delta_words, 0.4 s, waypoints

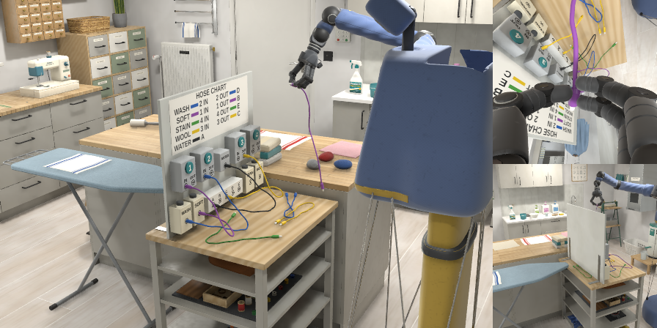R 211 556 2753, -46 85 -26, 49 0 -87, 4, tips 0 -15 159, 15 10 160, -15 14 160. Base. Camera 1134, -1 32 95, 100 2 0

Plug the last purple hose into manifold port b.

R right 0 close 4t500509495i500493496m500492496 B500500500
